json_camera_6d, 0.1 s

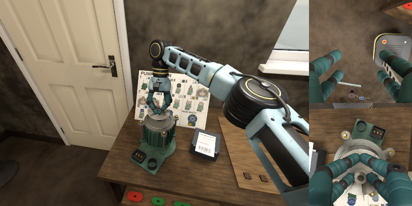R 15 26 540, -5 93 37, -98 -11 15, 0, tips 19 -7 130, 19 6 130, -19 17 131, -19 -17 131. L -437 220 267, 0 81 59, 98 -10 14, 56, tips 19 36 131, 19 -36 131, -19 -37 131, -19 36 131. Base. Head -10 35. Camera 576, 0 -81 -58
{"right": {"position": [0.015, 0.026, 0.540], "rotation": [-0.181, 0.358, -0.916, -0.982, -0.110, 0.151], "gripper": 0.000, "thumb": [0.019, -0.007, 0.130], "index": [0.019, 0.006, 0.130], "middle": [-0.019, 0.017, 0.131], "ring": [-0.019, -0.017, 0.131]}, "left": {"position": [-0.437, 0.220, 0.267], "rotation": [-0.176, -0.576, 0.798, 0.984, -0.104, 0.141], "gripper": 0.056, "thumb": [0.019, 0.036, 0.131], "index": [0.019, -0.036, 0.131], "middle": [-0.019, -0.037, 0.131], "ring": [-0.019, 0.036, 0.131]}, "base": [0.000, 0.000, 0.000], "head": [-0.174, 0.619]}

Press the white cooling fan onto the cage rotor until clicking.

{"right": {"position": [0.016, 0.026, 0.541], "rotation": [-0.181, 0.358, -0.916, -0.982, -0.110, 0.151], "gripper": 0.000, "thumb": [0.019, -0.005, 0.130], "index": [0.019, 0.003, 0.129], "middle": [-0.019, 0.011, 0.129], "ring": [-0.019, -0.011, 0.129]}, "left": {"position": [-0.437, 0.220, 0.267], "rotation": [-0.176, -0.576, 0.798, 0.984, -0.103, 0.142], "gripper": 0.056, "thumb": [0.019, 0.036, 0.131], "index": [0.019, -0.037, 0.131], "middle": [-0.019, -0.037, 0.131], "ring": [-0.019, 0.036, 0.131]}, "base": [0.000, 0.000, 0.000], "head": [-0.174, 0.619]}
